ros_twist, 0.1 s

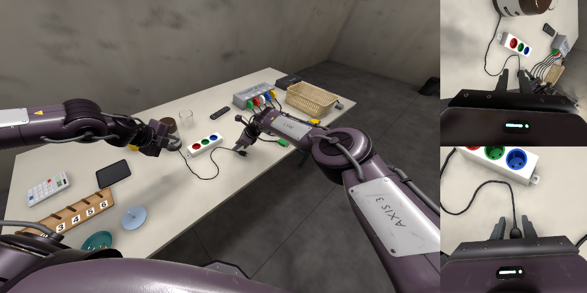R 674 52 51, 8 46 -88, 98 -18 -1, 35. L 491 275 213, 60 -26 -76, 72 -23 65, 22. Camera 134 19 633, 66 14 -74, 21 -98 0

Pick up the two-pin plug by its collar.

right_twist: {linear: {x: 0.004, y: 0.000, z: -0.031}, angular: {x: 0.00, y: 0.00, z: 0.00}}
right_gripper: {position: 0.035}
left_twist: {linear: {x: 0.000, y: 0.000, z: 0.000}, angular: {x: 0.00, y: 0.00, z: 0.00}}
left_gripper: {position: 0.022}
